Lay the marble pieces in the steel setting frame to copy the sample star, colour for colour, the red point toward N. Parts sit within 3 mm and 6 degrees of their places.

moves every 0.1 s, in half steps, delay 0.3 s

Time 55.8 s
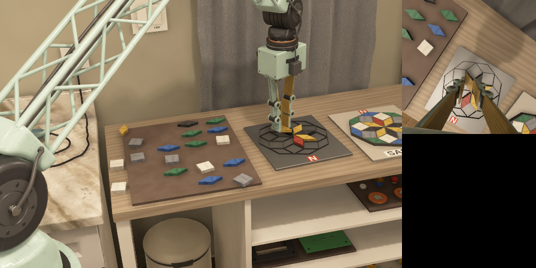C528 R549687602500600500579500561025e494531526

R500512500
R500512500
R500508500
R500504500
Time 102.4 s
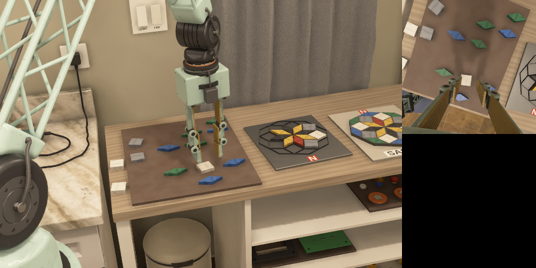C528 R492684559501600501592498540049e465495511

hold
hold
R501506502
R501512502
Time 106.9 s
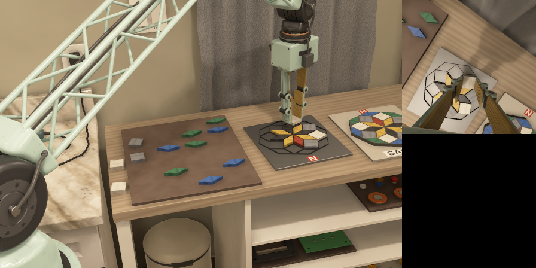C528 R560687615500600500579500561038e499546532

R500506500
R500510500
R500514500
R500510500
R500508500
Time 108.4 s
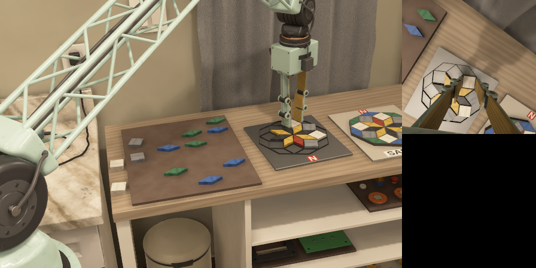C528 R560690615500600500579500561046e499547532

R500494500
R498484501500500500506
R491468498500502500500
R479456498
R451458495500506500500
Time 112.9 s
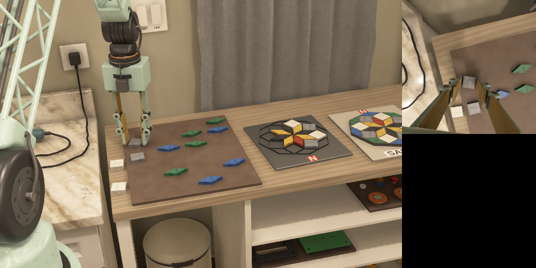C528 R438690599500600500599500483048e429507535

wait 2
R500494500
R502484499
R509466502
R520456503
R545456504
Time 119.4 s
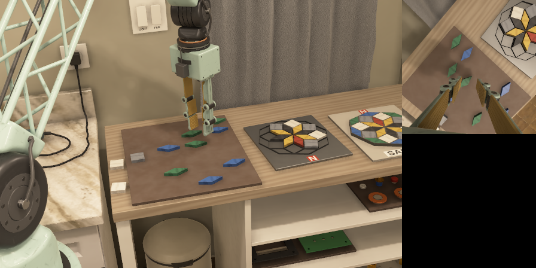C528 R486680592501600501569500427049e457502523

R391500467499540504500
R388506465499538504500
R389512467499536504500
R391524469497532505500
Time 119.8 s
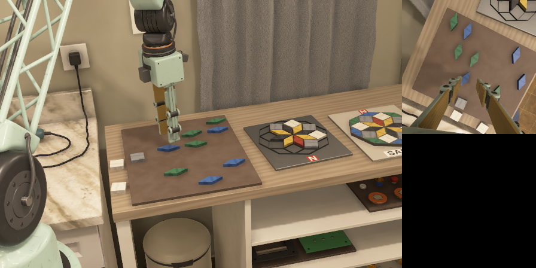C528 R463680584502600501545500411049e443496522

R398530471497526503500
R421536477499516502500
R443532483499508504500
R470522490499504504500
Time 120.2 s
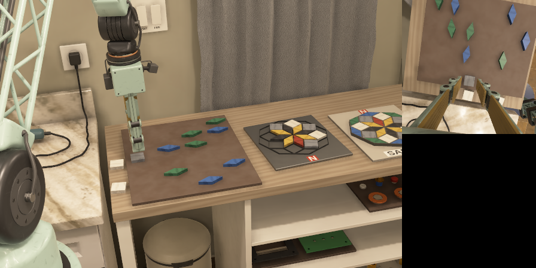C528 R440682577501600501520501402049e429493522

R489512497
hold
hold
hold
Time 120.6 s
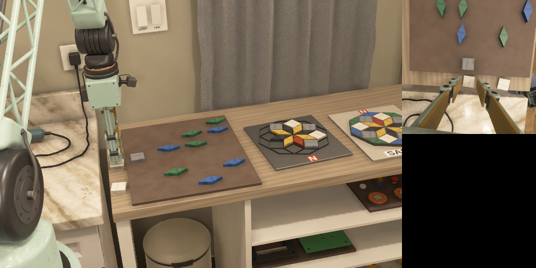C528 R427688572501600501511500401049e421495525

hold
R500506500
R500512500
R500516500
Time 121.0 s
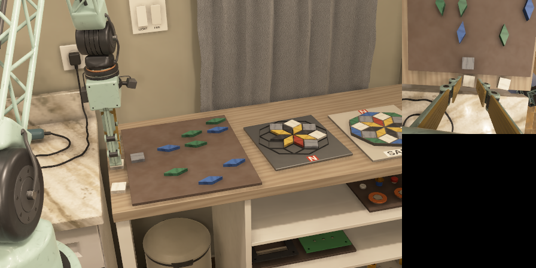C528 R427689572500600500511500401049e422496526

R500514500
R500510500
R500508500
hold
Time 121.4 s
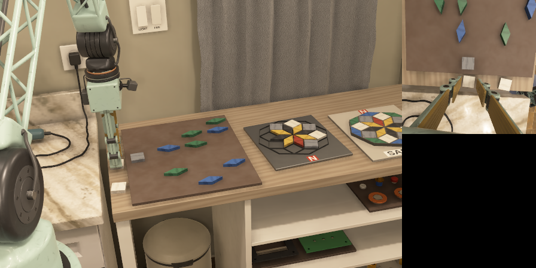C528 R427691572500600500511500401049e422497527

hold
R500500500500500500486
hold
hold
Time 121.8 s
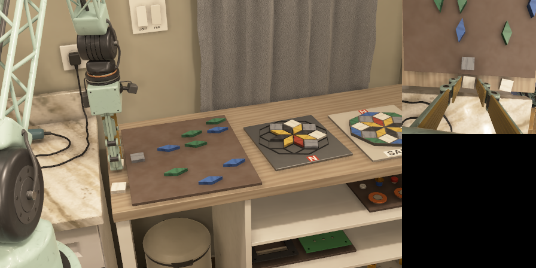C528 R427692572500600500511500401049e422498528

hold
R500502500500500500495
hold
hold
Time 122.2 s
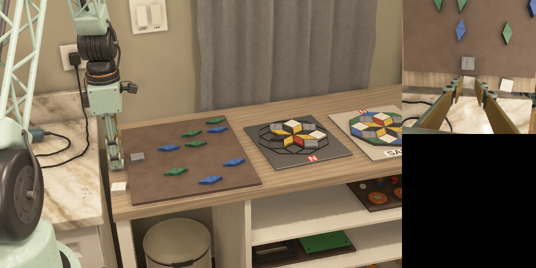C528 R427692572500600500511500401038e422498528

R500494500
R502484499
R511464503
R529450506500498500500
R560446514498496501500
R589456520498494501500
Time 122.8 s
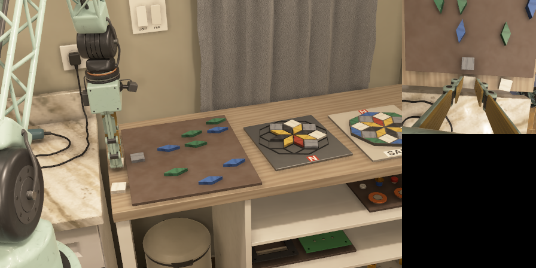C528 R427690572500600500511500401038e422497527

R607474526498490501500
R611490524500486500500
R613500524501484498500
R613500524501482496500
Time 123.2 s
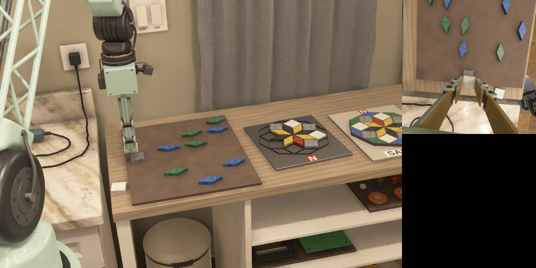C528 R441680576499600500515500401038e429492521

R613500524503482495500
R613502526501482496500
R613502526501482496500
R613502526501482496500
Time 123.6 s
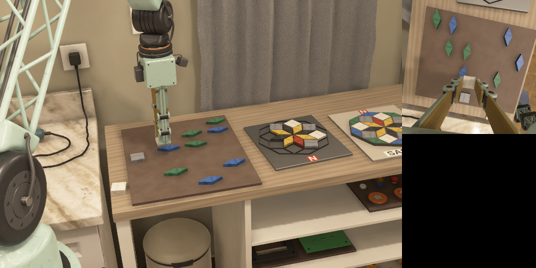C528 R464679582498600499527500404038e444495521

R613502526503482495500
R613500526503480495500
R613502524503480495500
R613502524501482498500
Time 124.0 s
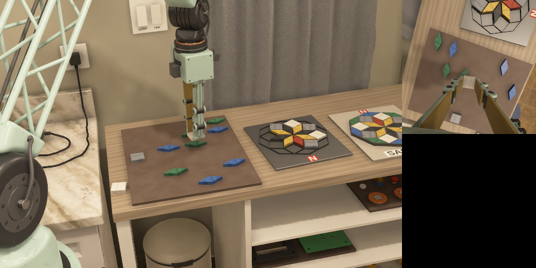C528 R488680587498600499540500408038e458501522

R613504524501484498500
R613510526503484495500
R612520526503486495500
R609526525503488495500
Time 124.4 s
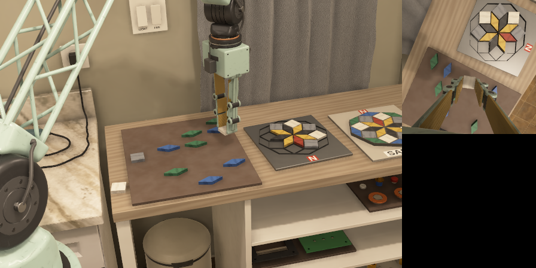C528 R511679592498600499552500415038e471508522

R589530520503492495500
R565528515503496495500
R533520507503498495500
R514512504
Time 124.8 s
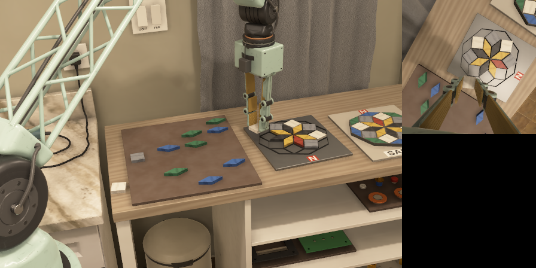C528 R534683598498600499560500420038e484520524

hold
hold
hold
hold
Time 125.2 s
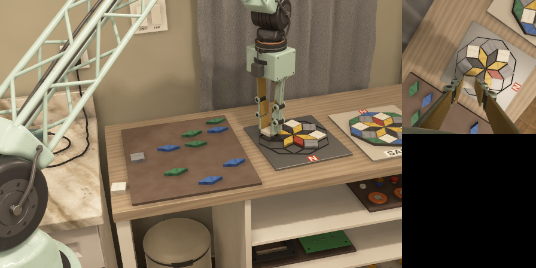C528 R540687600500600500561500421038e489526526

R500506500
R500510500
R500514500
R500512500
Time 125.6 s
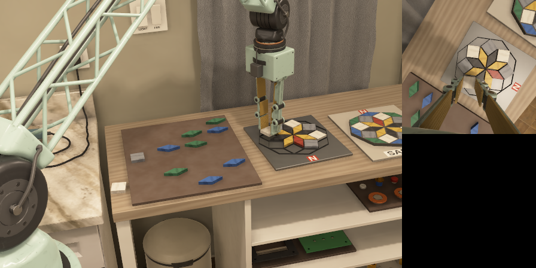C528 R540687600500600500561500421038e489526526

R500508500
R500504500
hold
hold
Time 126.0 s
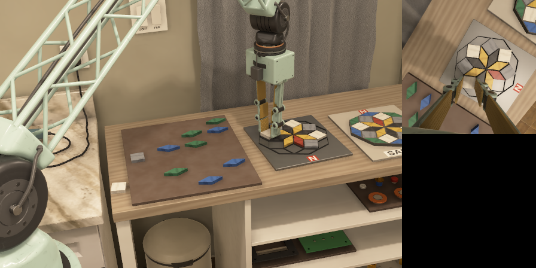C528 R540689600500600500561500421038e490527526

R498500501500500500510
R498500501500500500505
hold
hold
hold
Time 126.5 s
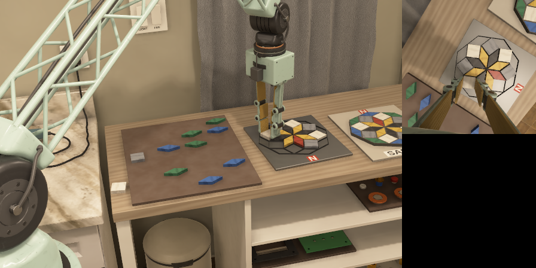C528 R540690600500600500561500421038e490527526

hold
hold
hold
R500494500
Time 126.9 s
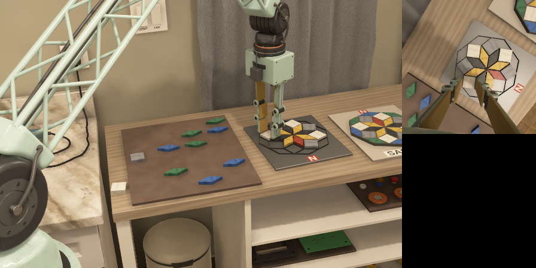C528 R540690600500600500561500421043e489527527

R499486498500500500506
R491468496500498500500
R476456495500494500500
R447456490500488500500
R420468483500480500500
R401484480498472501500
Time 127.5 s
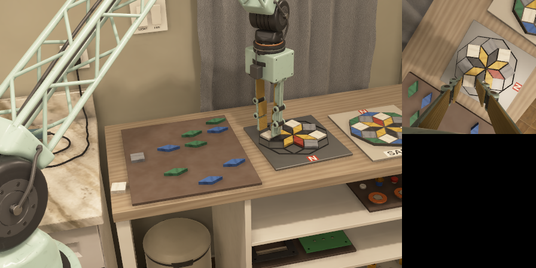C528 R540688599500600500561500421046e489525525

R390492477498464501500
R387498476498460501500
R389500476499460502500
R390500477497460503500
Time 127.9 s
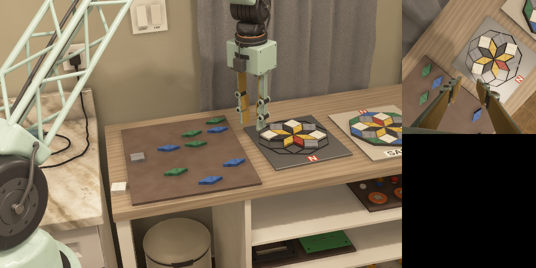C528 R525680596501600501572500430049e479514523

R388500478497460503500
R387500476497460503500
R387500476497460503500
R387500476497460503500
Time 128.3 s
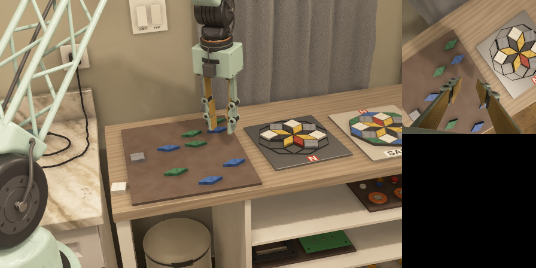C528 R504680591502600502587499450049e466505522

R387500476497462505500
R389500476497460505500
R390504477499462502500
R390510477499466502500
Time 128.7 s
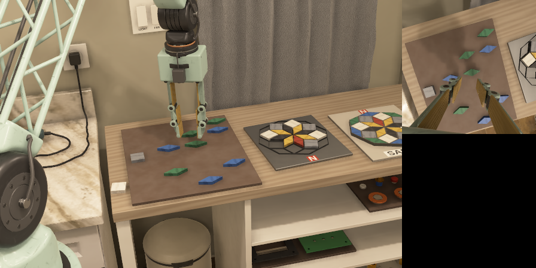C528 R478680585502600501598498481049e452498521

R396516478499470504500
R421520485497478505500
R447518488497486505500
R472516496
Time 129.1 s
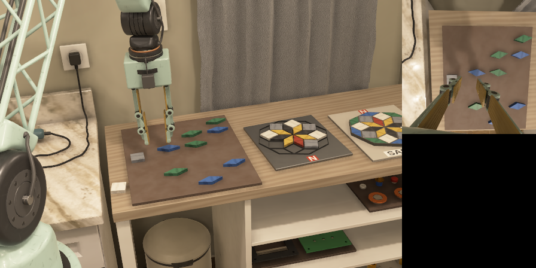C528 R454680580502600501600498509049e438494521

hold
R500504500
hold
hold
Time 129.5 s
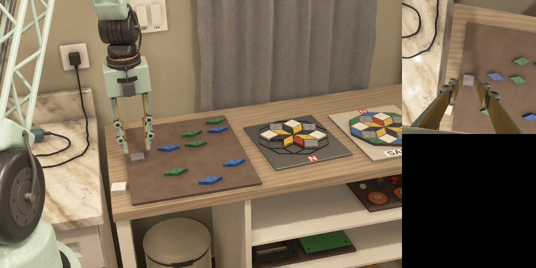C528 R442684577501600500598499520049e431495523

R500500500500500500500
hold
hold
R500508500
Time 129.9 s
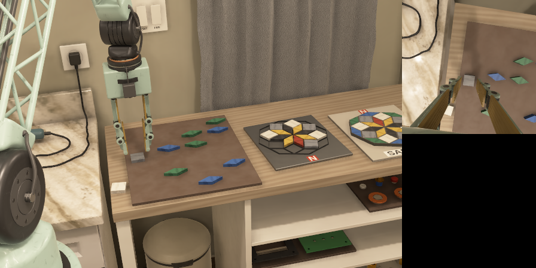C528 R442685577500600500598500520049e432495524

R500516500
R500522500
R500522500
R500516500
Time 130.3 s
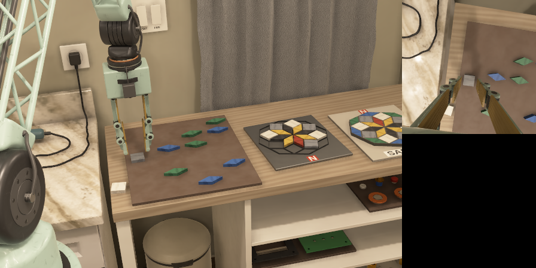C528 R442685577500600500598500520049e432495524

R500512500
R500506500
hold
hold
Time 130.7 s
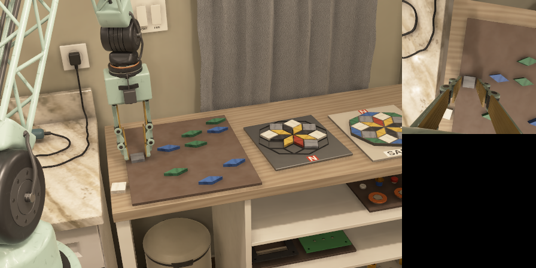C528 R442690577500600500598500520049e432498527

R500500500500500500486
R500500500
hold
hold
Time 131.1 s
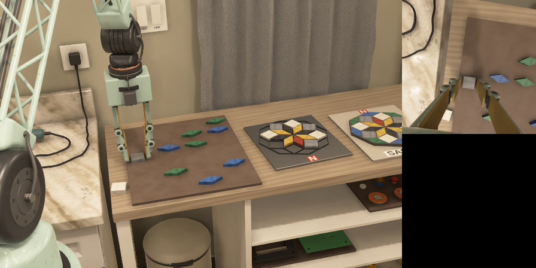C528 R442690577500600500598500520049e432499528

hold
hold
hold
R500500500500500500495
hold
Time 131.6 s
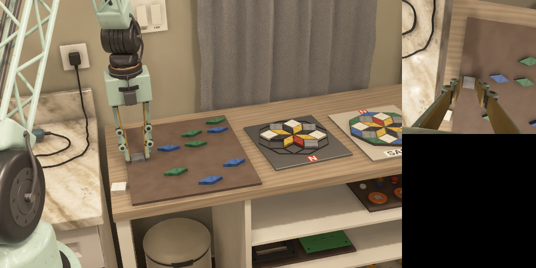C528 R442690577500600500598500520038e432499528

hold
R500494500
R502484499
R511468501
R526456503
R557454504500502500500
R585464505500506500500
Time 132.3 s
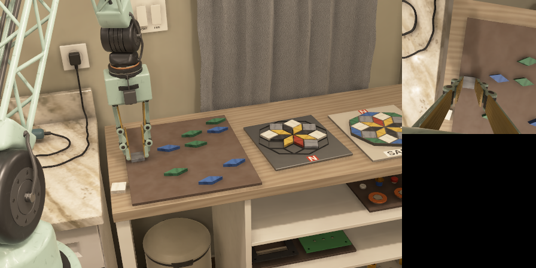C528 R442689577500600500598500520038e432498527

R606482507500508500500
R613494509500510500500
R617500508499512498500
R615502509499514496500
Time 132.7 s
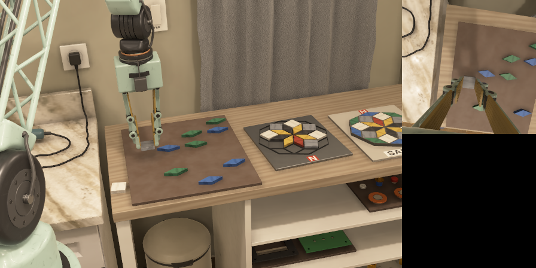C528 R452680578500600500598500518038e438493521

R615502509501514496500
R615502509501512496500
R614500507501512496500
R615500509501514496500
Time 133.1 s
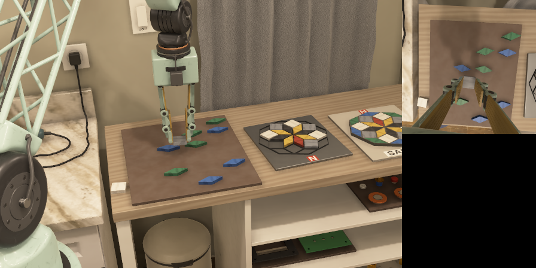C528 R476679580498600500599502510038e453497519

R615500509501514496500
R615502511501512496500
R615506509501512496500
R615508509501512496500
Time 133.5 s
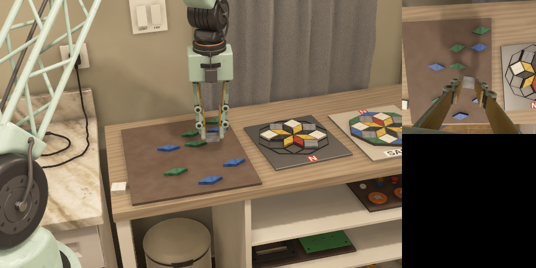C528 R500679582498600500600502501038e467502518

R613518509501510496500
R609526509501508496500
R587532506503506495500
R561528503
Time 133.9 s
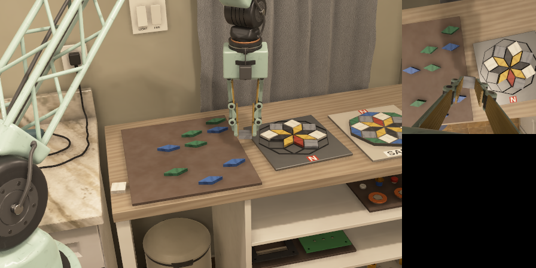C528 R521680584498600499600502493038e481510518

R530518504
R511510503
hold
hold
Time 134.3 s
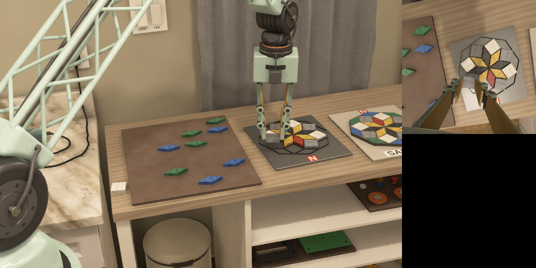C528 R542686586498600500599502488038e492519518

R498500501
hold
hold
R501504502
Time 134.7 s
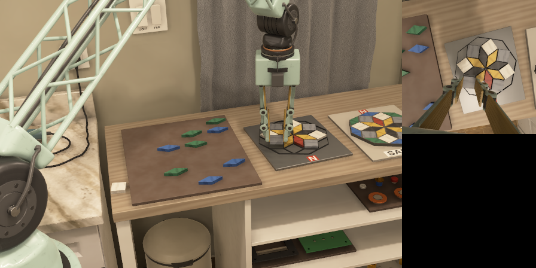C528 R544687586500600500599500488038e492520519

R501510502
R500512500
R500512500
R500508500
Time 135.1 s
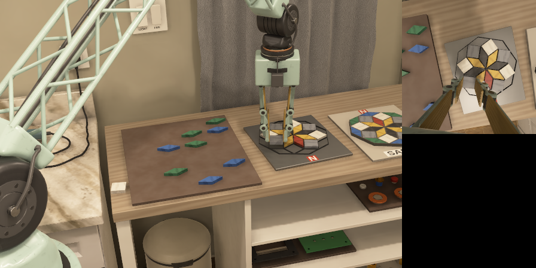C528 R544687586500600500599500488038e492520519

R500506500
hold
hold
R500500500500502500510
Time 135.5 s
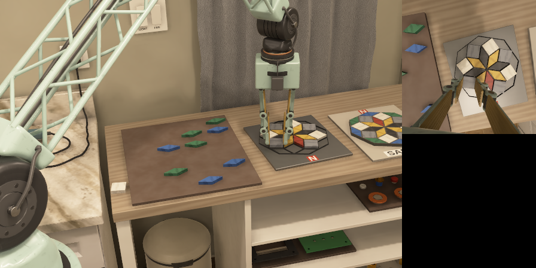C528 R544690587500600500599500488038e493522520

R500500500500500500505
R500500500500500500500
hold
hold
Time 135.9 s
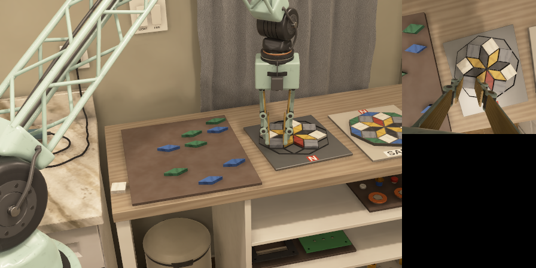C528 R544690587500600500599500487038e493522520

hold
R500494500
R498486499500500500506
R493468498500502500500
R484456494500506500500
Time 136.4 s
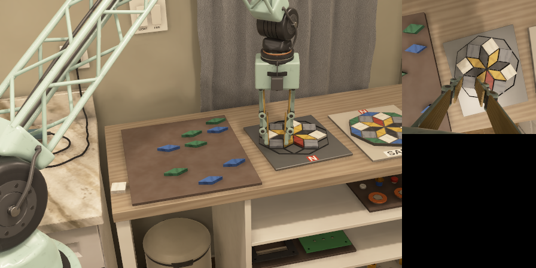C528 R544690586500600500599500487043e493522520

R460456484500512500500
R435468475498520501500
R412482469498528501500
R400494464498534501500
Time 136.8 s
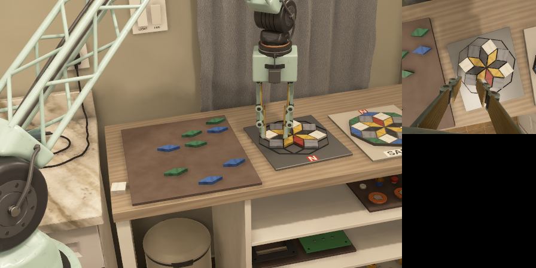C528 R541683585500600501599500484049e491517518

R393500460499538502500
R391500460499540502500
R392500458499540502500
R392500458497540503500
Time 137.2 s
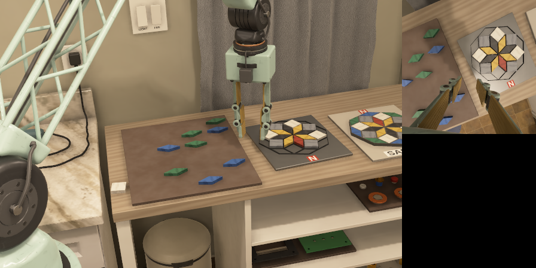C528 R523680578501600501593499464049e481506514

R393500460497540505500
R391500460497540505500
R391500460497540505500
R391500460497540505500
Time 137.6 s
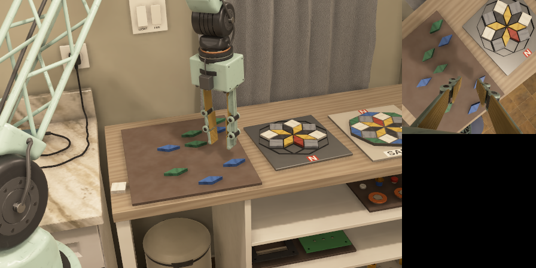C528 R503680570502600501581499441049e469497512

R393500460499540504500
R393500460499538504500
R393500460497538505500
R393502460497540505500
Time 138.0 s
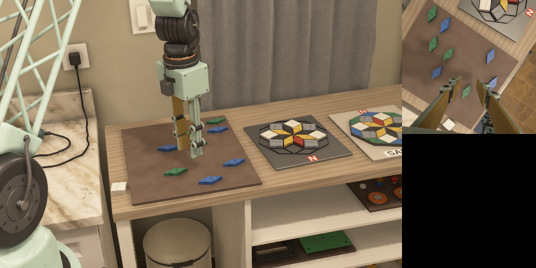C528 R481680562502600501560500420049e456491511

R393506460497540503500
R393510460499538502500
R398524465499534504500
R410532468499530504500
